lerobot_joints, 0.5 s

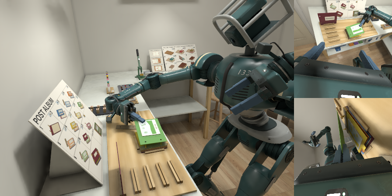R joints 72 38 -81 59 -24 94 -4, 487 -131 878, -44 87 -21, 0 -23 -97, 3. L joints 57 62 -2 142 -79 96 34, 326 198 1065, 57 -50 -66, -63 -77 4, 110. Torso joints 269. Base. Camera 737 539 1269, -36 -86 -36, -91 40 -4
{"right_j1.pos": 72.4, "right_j2.pos": 37.6, "right_j3.pos": -80.9, "right_j4.pos": 59.3, "right_j5.pos": -23.7, "right_j6.pos": 93.6, "right_j7.pos": -3.7, "right_grip.pos": 3, "left_j1.pos": 56.9, "left_j2.pos": 61.8, "left_j3.pos": -1.8, "left_j4.pos": 142.3, "left_j5.pos": -78.7, "left_j6.pos": 95.5, "left_j7.pos": 33.6, "left_grip.pos": 100, "t1.pos": 268.9, "forward.pos": 0.0, "left.pos": 0.0, "turn_left.pos": 0.0}

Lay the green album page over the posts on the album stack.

{"right_j1.pos": 71.1, "right_j2.pos": 37.0, "right_j3.pos": -80.9, "right_j4.pos": 58.4, "right_j5.pos": -23.7, "right_j6.pos": 93.1, "right_j7.pos": -4.7, "right_grip.pos": 0, "left_j1.pos": 56.9, "left_j2.pos": 61.8, "left_j3.pos": -1.8, "left_j4.pos": 142.3, "left_j5.pos": -78.7, "left_j6.pos": 95.5, "left_j7.pos": 33.6, "left_grip.pos": 100, "t1.pos": 268.9, "forward.pos": 0.0, "left.pos": 0.1, "turn_left.pos": 0.0}
